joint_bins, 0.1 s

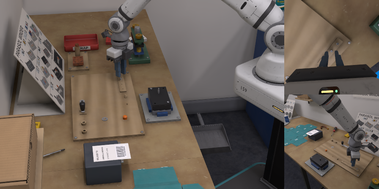R joints 58 54 87 0 39 -161, 384 -511 42, 0 1 -100, -97 -23 0, 21. Torso joints 525. Base. Camera 1316 889 1020, -50 -67 -54, -80 60 0

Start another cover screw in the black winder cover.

128 129 128 128 127 128 49 128 128 128 128
